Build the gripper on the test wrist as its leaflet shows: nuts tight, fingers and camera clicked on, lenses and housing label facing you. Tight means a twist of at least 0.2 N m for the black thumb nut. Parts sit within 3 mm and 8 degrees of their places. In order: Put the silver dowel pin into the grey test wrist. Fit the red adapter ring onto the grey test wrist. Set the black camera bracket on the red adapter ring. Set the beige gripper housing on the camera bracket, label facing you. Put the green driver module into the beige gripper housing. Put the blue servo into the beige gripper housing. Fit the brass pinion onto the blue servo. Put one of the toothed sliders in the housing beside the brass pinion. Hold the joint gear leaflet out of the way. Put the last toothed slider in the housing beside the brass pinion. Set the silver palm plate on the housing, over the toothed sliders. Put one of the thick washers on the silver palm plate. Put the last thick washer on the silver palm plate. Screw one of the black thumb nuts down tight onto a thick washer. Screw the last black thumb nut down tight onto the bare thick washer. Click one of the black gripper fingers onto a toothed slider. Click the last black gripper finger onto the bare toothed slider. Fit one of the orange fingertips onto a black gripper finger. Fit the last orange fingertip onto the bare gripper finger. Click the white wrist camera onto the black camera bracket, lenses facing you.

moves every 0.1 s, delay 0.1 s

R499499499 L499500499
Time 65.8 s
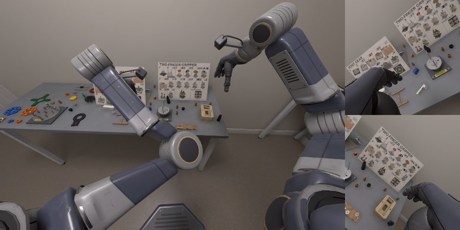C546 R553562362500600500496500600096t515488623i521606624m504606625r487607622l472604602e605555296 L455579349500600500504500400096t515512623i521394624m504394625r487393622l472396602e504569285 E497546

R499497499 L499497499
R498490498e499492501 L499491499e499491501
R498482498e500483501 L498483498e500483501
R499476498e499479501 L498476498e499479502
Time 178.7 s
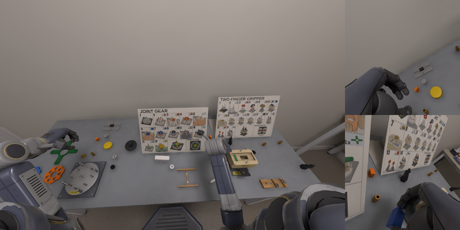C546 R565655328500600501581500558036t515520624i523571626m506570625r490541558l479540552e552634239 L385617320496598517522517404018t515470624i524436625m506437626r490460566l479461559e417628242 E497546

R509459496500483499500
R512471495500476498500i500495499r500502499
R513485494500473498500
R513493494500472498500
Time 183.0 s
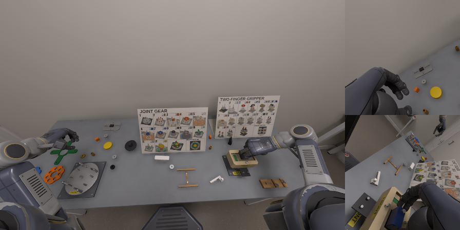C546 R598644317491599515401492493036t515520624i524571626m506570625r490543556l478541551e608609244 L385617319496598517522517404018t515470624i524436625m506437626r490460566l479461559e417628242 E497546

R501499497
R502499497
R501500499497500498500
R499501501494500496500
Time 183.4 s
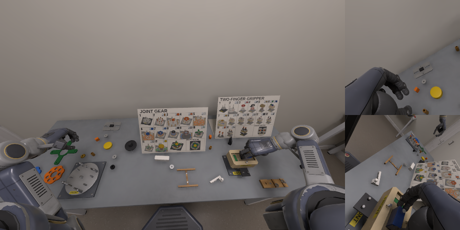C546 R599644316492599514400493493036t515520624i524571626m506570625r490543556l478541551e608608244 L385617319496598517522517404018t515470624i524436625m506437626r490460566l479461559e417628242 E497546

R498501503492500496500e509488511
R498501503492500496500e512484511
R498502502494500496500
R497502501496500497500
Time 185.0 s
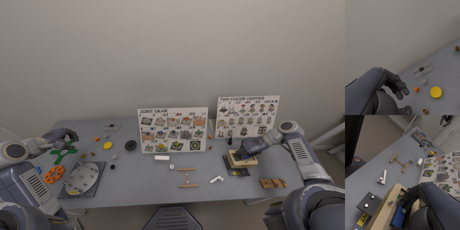C546 R598649318500600500400500494036t515520624i524570625m506570625r490543556l478541551e611604250 L385617319496598517522517404018t515470624i524436625m506437626r490460566l479461559e417628242 E497546

Rt500509498i500496499m500496499
Rt500503500i500499500m500499500
Rt500499500i500501500m500501500
Rt500498500i500502500m500502500
Rt500497500i500504500m500503500 L500499499
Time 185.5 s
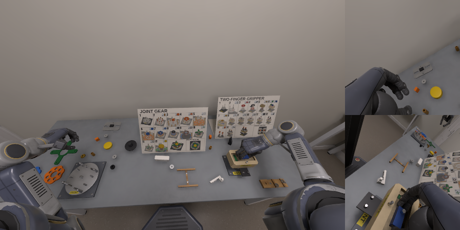C546 R598649318500600500400500494037t515519625i524571626m506571625r490543556l478541551e611604250 L385617320496598517522517404018t515470624i524436625m506437626r490460566l479461559e417628242 E497546

Rt500496500i500505500m500504500
Rt500495500
Rt500495500i500504500
Rt500496500
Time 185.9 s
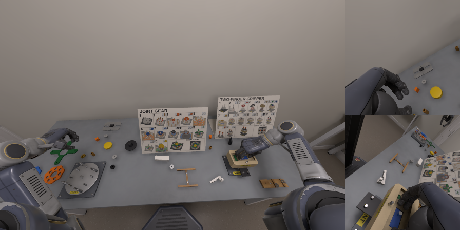C546 R598649318500600500400500494044t515516624i524575625m506575625r490543556l478541551e611604250 L385617320496598517522517404018t515470624i524436625m506437626r490460566l479461559e417628242 E497546

Rt500496500m500501500
Rt500497500
hold
Rm500501500
Rt500499500
Rm500501500
R500499499t500502500i499500500r500497510l501498509
R500493499t500507500i499497500m500498500r500497509l501498508
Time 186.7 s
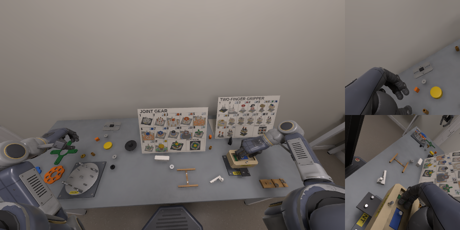C546 R598650318500600500400500494049t515512624i524577625m506576625r490543556l478541551e611604250 L385617320496598517522517404018t515470624i524436625m506437626r490460566l479461559e417628242 E497546

R497486499500501500500t501513499i499495499m500496499r500499505l500499504e504495499
R484485499500504500500t501514498i500494499m500494499r500500497l500500498e501499496
R469488498500507500500t500498500i501503500m500503500r500500502l500500502
R457493498500509500500r500500502l500500502
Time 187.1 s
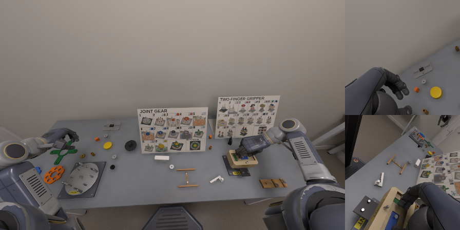C546 R595645318500600499400500497034t516523623i523572625m506573624r490541562l479540557e612603249 L385616319496598517522517404018t515470624i524436625m506437626r490460566l479461559e417628242 E497546

R451497498500510500500m500505501r500500502l500500502
R449500497500511500500r500500502l500500501e484518491
R449500497501512500500e484517492
R449499498501511500500
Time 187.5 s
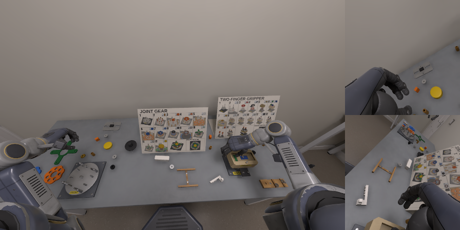C546 R574644317500600499401500512046t515517624i524577625m506577625r490540564l478539559e606611245 L385617319496598517522517404018t515470624i524436625m506437626r490460566l479461559e417628242 E497546

R449499498500511501500
R450500497500511501500
R450500497500511500500
R449500498500511500500
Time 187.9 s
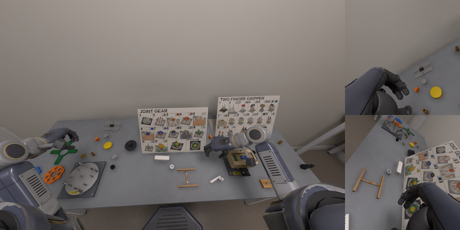C546 R552644317500600500404500529046t515516624i524577625m506577625r490540566l478539559e597618244 L385616319496598517522517404018t515470624i524436625m506437626r490460566l479461559e417628242 E497546

R449500498501512500500
R450499497501512500500e480511508
R450499497500511501500
R450500497500511501500
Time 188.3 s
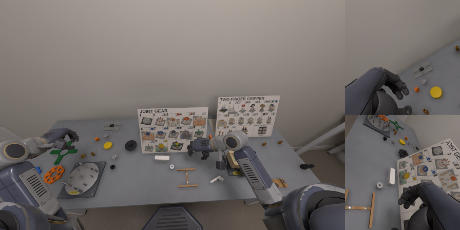C546 R529644316501600500411501545046t515516624i524577625m506577625r490540566l478539559e588624247 L385617319496598517522517404018t515470624i524436625m506437626r490460566l479461559e417628242 E497546

R449500498501511500500
R450499498501511500500
R450499498500512501500
R452500498500511500500e482499532
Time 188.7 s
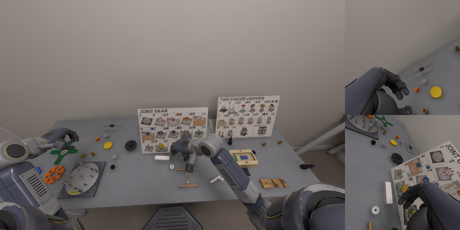C546 R507644316500600500420500559046t515516624i524577625m506577625r490540566l478539559e577629255 L385617319496598517522517404018t515470624i524436625m506437626r490460566l479461559e417628242 E497546

R453501498501511500500e485494540
R452500499501511500500e478492542
R451499499501511501500e470490541
R450499498501512501500e464488539
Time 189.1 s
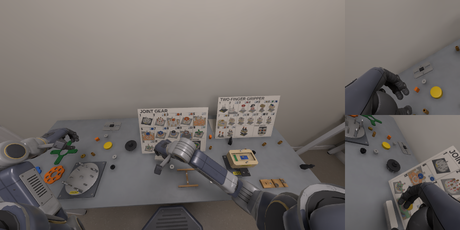C546 R485644315501600499431501572046t515516624i524577625m506577625r490540566l478539559e568627271 L385617319496598517522517404018t515470624i524436625m506437626r490460566l479461559e417628242 E497546

R450500498500512500500e459485536
R450499499500511500500e454483530
R450499499501511501500e452482523
R450499498501512501500e450481517
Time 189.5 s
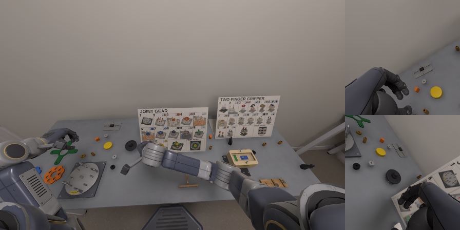C546 R462644315501600499444501583046t515516624i524577625m506577625r490540566l478539559e550620287 L385617319496598517522517404018t515470624i524436625m506437626r490460566l479461559e417628242 E497546

R450499498501512501500e448479511
R453499498500511501500e450478505
R457499498500510501500
R467499498500507501500
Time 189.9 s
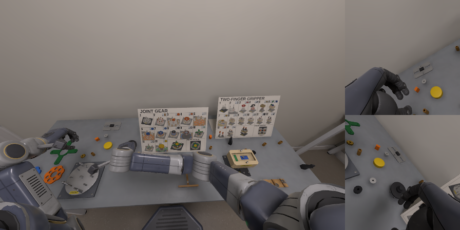C546 R440644314501600500460500592046t515516624i524577625m506577625r490540566l478539559e528611292 L385617319496598517522517404018t515470624i524436625m506437626r490460566l479461559e417628242 E497546

R479499499500505500500
R491499500
R498499500
R501499500501500501500
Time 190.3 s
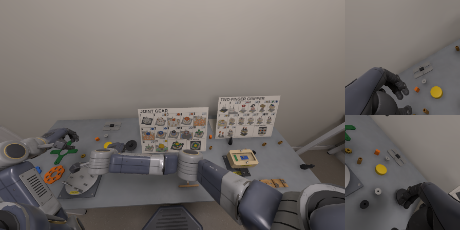C546 R429644314501600500467501595046t515516624i524577625m506577625r490540566l478539559e516605291 L386617319496598517522517404018t515470624i524436625m506437626r490460566l479461559e418628242 E497546

hold
hold
hold
hold
R502499499
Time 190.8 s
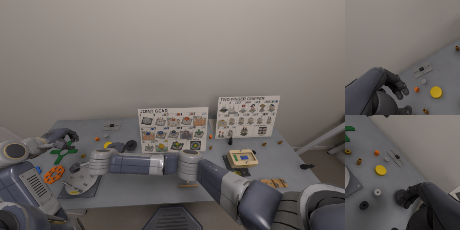C546 R429644314500600500467500595046t515516624i524577625m506577625r490540566l478539559e516606291 L385617319496598517522517404018t515470624i524436625m506437626r490460566l479461559e418628242 E497546

R503500499
hold
hold
hold
B500502500
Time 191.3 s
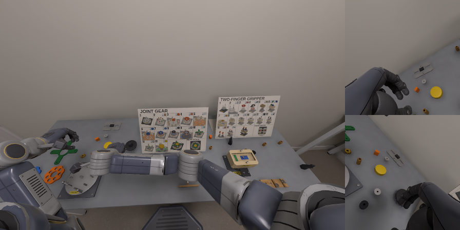C546 R429644314500600500467500595046t515516624i524577625m506577625r490540566l478539559e517606291 L385617319496598517522517404018t515470624i524436625m506437626r490460566l479461559e418628242 E497546

B502508500
B505517500
B508526500
B511534499
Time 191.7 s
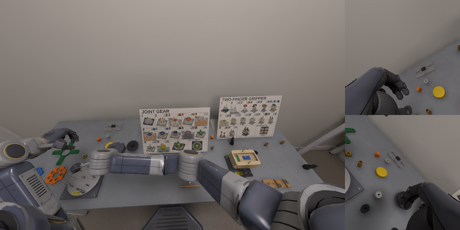C546 R429644314500600500467499595046t515516624i524577625m506577625r490540566l478539559e516606291 L385616320496598517522518404018t515470624i524436625m506437626r490460566l479461559e417628242 E497546

B513541499
B515547499
B516552499
B517555499
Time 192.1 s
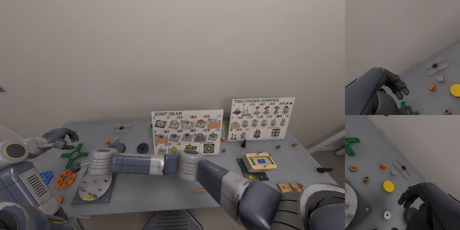C546 R429644314500600500467500595046t515516624i524577625m506577625r490540566l478539559e519606290 L385617320496598517522517404018t515470624i524436625m506437626r490460566l479461559e420628242 E497546

B518556499
B518556499
B517555500
B516552500
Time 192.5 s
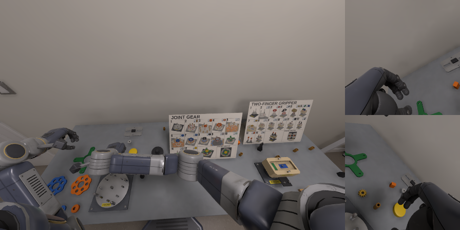C546 R429644314500600500467500595046t515516624i524577625m506577625r490540566l478539559e520606290 L385617319497598517522517404018t515470624i524436625m506437626r490460566l479461559e421628241 E497546

B515547499
B513541499
B511534499
B508526500
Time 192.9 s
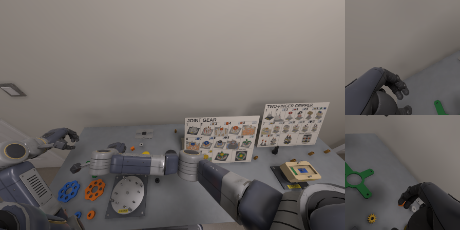C546 R430644314500600500467500595046t515516624i524577625m506577625r490540566l478539559e520606290 L386617319497599517522517404018t515470624i524436625m506437626r490460566l479461559e421628242 E497546

B505517500
B503508500
hold
hold
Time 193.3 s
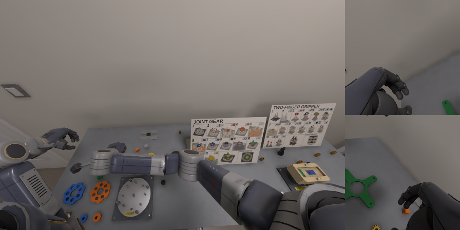C546 R430644314500600500467500595046t515516624i524577625m506577625r490540566l478539559e518606291 L386617319497598517522517404018t515470624i524436625m506437626r490460566l479461559e419628242 E497546

hold
hold
hold
hold
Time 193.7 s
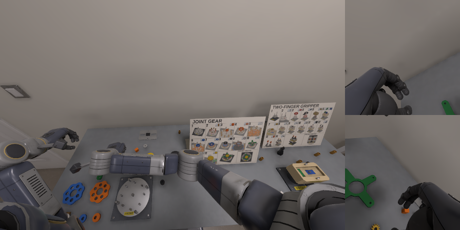C546 R429644314500600500467500595046t515516624i524577625m506577625r490540566l478539559e516606291 L385617319496598517522517404018t515470624i524436625m506437626r490460566l479461559e417628242 E497546

hold
hold
hold
hold
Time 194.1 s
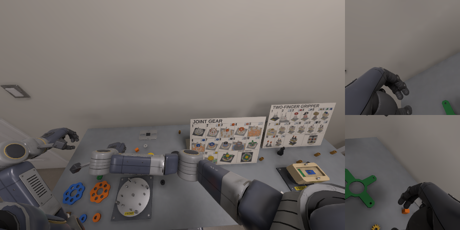C546 R429644314500600500467500595046t515516624i524577625m506577625r490540566l478539559e516606291 L385616319496598517522517404018t515470624i524436625m506437626r490460566l479461559e417628242 E497546

E488500
E465500
E442500
E434500
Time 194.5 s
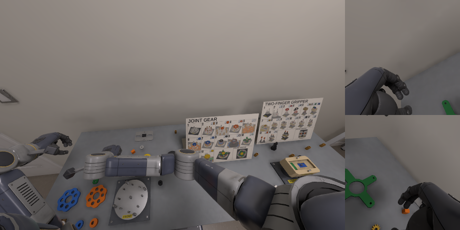C546 R423644308500600500460500592046t515516624i524577625m506577625r490540566l478539559e512606292 L378617310495598517529517406018t515470624i524436625m506437626r490460566l479461559e417628236 E492546

E448500
hold
hold
hold
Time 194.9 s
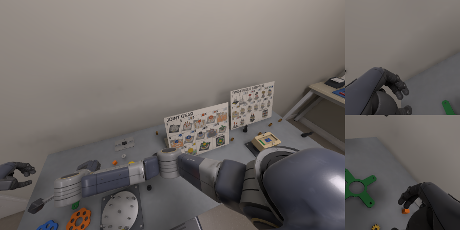C546 R408644290500600500441500581046t515516624i524577625m506577625r490540566l478539559e498606293 L364617283492598515548517414018t515470624i524436625m506437626r490460566l479461559e417628218 E480546

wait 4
Rt500498501i499502501m500498499
Rt500491502i498510502m499486492
Rt500481501i495520501m498474477
Rt500476498i494523498m499471460
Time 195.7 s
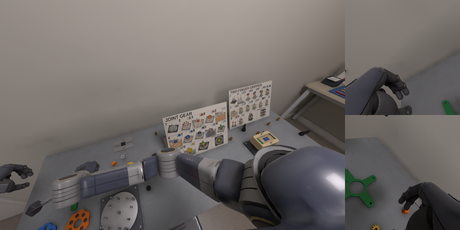C546 R408644289500600500441500581050t515511626i523584627m506569620r490540566l478539559e498606293 L364617282492598515549517415018t515470624i524436625m506437626r490460566l479461559e418628218 E480546

Rt500480497i494518496m501481459
Ri496509497m501492477
Rm501498492
Ri499501500m500500496
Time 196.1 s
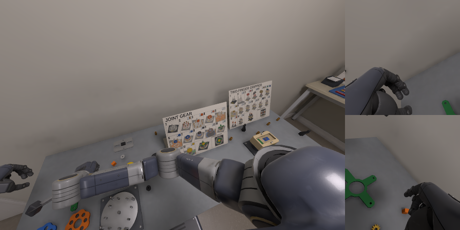C546 R408644289500600500441500581072t515488623i516605624m506544578r490540566l478539559e498606293 L364617282492598515549517415018t515470624i524436625m506437626r490460566l479461559e418628218 E480546

Rm500500496
Rm500500497
R501503499t500507502i500488502
R502512499t500512502
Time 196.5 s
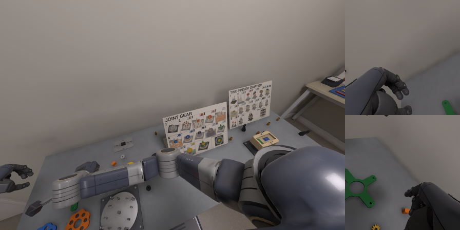C546 R408644289500600500441500581072t515487623i515606624m506544574r490540566l478539559e498606293 L364617282492598515549517415018t515470624i524436625m506437626r490460566l479461559e418628218 E480546

R503522499t500511501i500488501
R503532499t500511500i500489500
R503537498t500509500i500489500
R503535498t500511500i500489500
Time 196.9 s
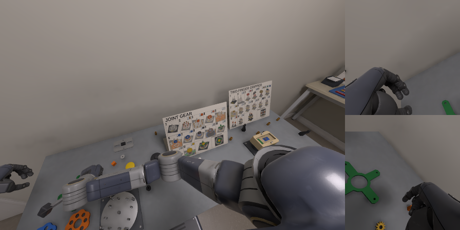C546 R408656289500600500441500581049t515502625i515588626m506543574r490540566l478539559e499609291 L364617282492598515549517415018t515470624i524436625m506437626r490460566l479461559e417628218 E480546

R502530499t500511500i500489500
R501524500t500510500i500496500
R501516500t500509500i500495500
Rt500505499i500492499m500500499
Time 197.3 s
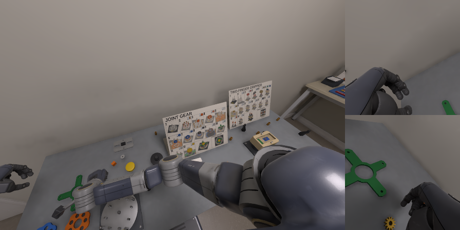C546 R408668289500600500441500581032t515514625i516578626m506543574r490540566l478539559e501612288 L364617282492598515549517415018t515470624i524436625m506437626r490460566l479461559e418628218 E480546

Rt500499500i500498500m500500499
Rt500501500i500497500m500501500
Rt501517497i501484496m500500498r500500498l500500498
R502502499t500503500i500497500m500500501r499500500l501500500
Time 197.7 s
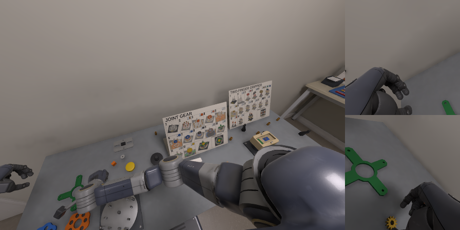C546 R408669289500600500441500581026t515517625i516573625m506544574r490540566l478539559e501612288 L364617282492598515549517415018t515470624i524436625m506437626r490460566l479461559e417628218 E480546

R504507497i500504500r500500501
R505511496500501500500i499511502r500500501l500500501
R504512497
R503511498
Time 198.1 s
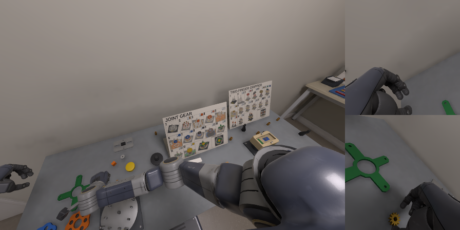C546 R410673288500600500442500581024t515520624i515573625m506544574r490540566l479539559e502613287 L364617282492598515549517415018t515470624i524436625m506437626r490460566l479461559e417628218 E480546

R502510499
R502507499e498498501
hold
hold
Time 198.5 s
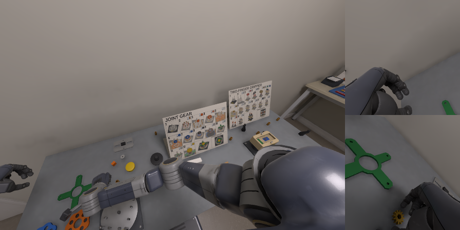C546 R410676288500600500442499581024t515520624i515575625m506544574r490540566l478539559e501613287 L364617282491598515549517415018t515470624i524436625m506437626r490460566l479461559e417628218 E480546

Rt500504500i500497500
Rt500506500i500495500
hold
R502503500t500506500i500494500
Rt500506500i500494500
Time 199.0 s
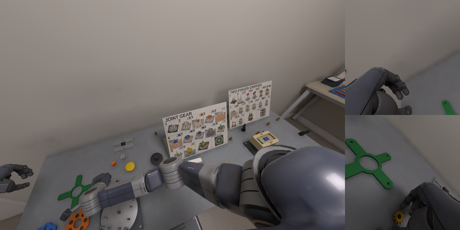C546 R410676288500600500441500581020t514522625i515572626m506544574r490540566l478539559e501613287 L364617282492598515549517415018t515470624i524436625m506437626r490460566l479461559e417628218 E480546

Ri500494500
Rt500506500i500493500
Rt501507499i501493499
Rt501507499i501492499
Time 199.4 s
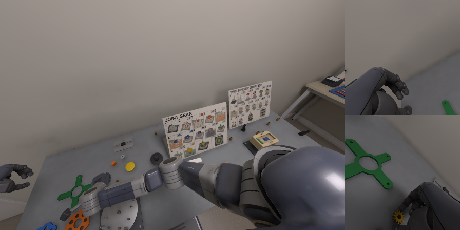C546 R409676288500600500441500581014t514526625i515567626m506544574r490540566l478539559e501613287 L364617282492598515549517415018t515470624i524436625m506437626r490460566l479461559e417628218 E480546

Rt501502499i501496499
Rt501506498i501493498m500500499r500500499l501500499
Rt501509498i501491498m500500497r500500497l501500497
hold
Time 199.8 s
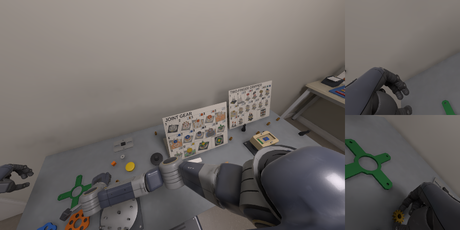C546 R409676288499600501442499581012t515528624i515565626m506544574r490540565l479539559e501613287 L364617282492598515549517415018t515470624i524436625m506437626r490460566l479461559e417628218 E480546

Ri501491498m500500497r500500497
Rm500500497r500500497l500500498
hold
Rt500507498m500500497r500500497l500501498
hold
R503498499m500500497r500501498l501501498
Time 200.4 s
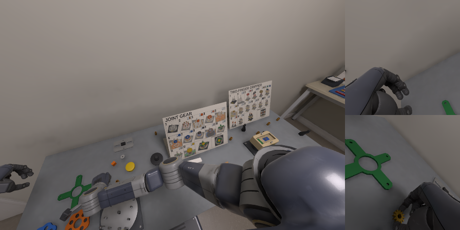C546 R409676288499600501442499581011t515528624i515565626m506544569r490540561l479539555e501613287 L364617282492598515549517415018t515470624i524436625m506437626r490460566l479461559e417628218 E480546

R503491499
R504477500499501500500m500500497r500501498l500501498
R506465502
R517462506500503500500
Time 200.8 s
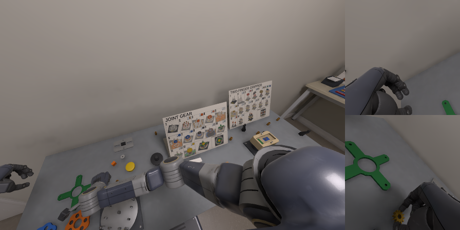C546 R411671288500600500442500582011t515528624i515564626m506544566r490541559l479541553e503613288 L364617282492598515549517415018t515470624i524436625m506437626r490460566l479461559e418628218 E480546

R529464510501506500500m500501499r499501499
R539473514502508500500
R545483517502509499500e530513509
R548489518501510499500e533514506
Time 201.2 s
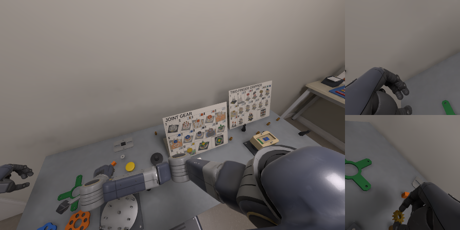C546 R421657292499600501449499586012t514528624i515564626m507545564r490542557l478541552e511617293 L364617282492598515549517415018t515470624i524436625m506437626r490460566l479461559e418628218 E480546

R549491518501510499500e535515501
R550492518502510499500e536515496
R550493518502510499500e537514492
R549493518502510499500e536514488
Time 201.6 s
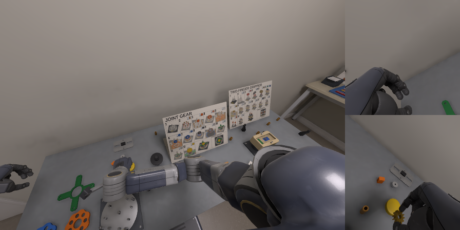C546 R442652300500600503462497592012t514528624i515564626m507545564r490542557l478541552e526623293 L364616282492598515549517415018t515470624i524436625m506437626r490460566l479461559e417628217 E480546

R549492518502510499500e535513483
R549492518502510499500e534513477
R549492518502510499500e532512471
R550492518502510499500e528512462
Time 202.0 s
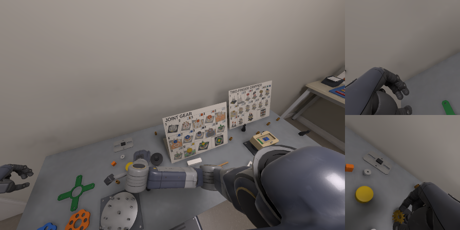C546 R463649309500600505476495597012t514528624i515564626m507545564r490542557l478541552e542629285 L364617282492598515549517415018t515470624i524436625m506437626r490460566l479461559e417628217 E480546

R550493518502510499500e521511448
R548492518502509500500e506508429
R546491518502509500500e491502423
R547491518502510499500
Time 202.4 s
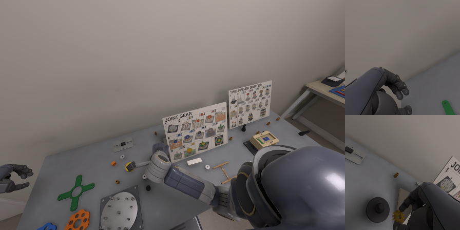C546 R484645317501600507490493599012t514528624i515564626m507545564r490542557l478541552e550634261 L364616282492598515549517415018t515470624i524436625m506437626r490460566l479461559e417628217 E480546

R549494517502510499500
R550493517502510499500
R551492516502510499500
R550492515502510499500
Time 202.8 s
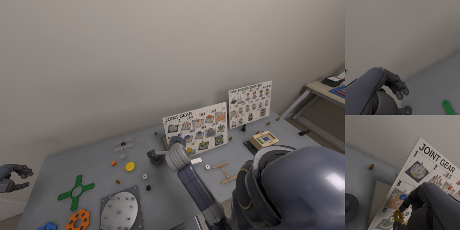C546 R505641325503600509505491599012t514528624i515564626m507545564r490542557l478541552e544632240 L364617282492598515549517415018t515470624i524436625m506437626r490460566l479461559e417628218 E480546

R550492513502510499500t502508499
R550491511502509499500
R551491510502509499500
R551492509501510499500
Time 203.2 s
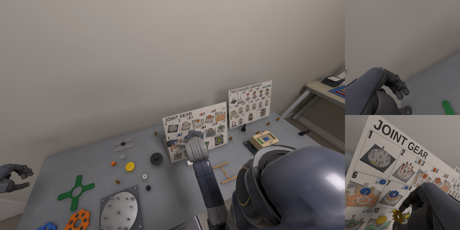C546 R527638331505599511520488597012t515528625i515564626m507545564r490542557l478541552e540630236 L364616282492598515549517415018t515470624i524436625m506437626r490460566l479461559e417628218 E480546

R551492508501510499500
R551492507501510499500
R552492506501510499500
R552491506502509498500
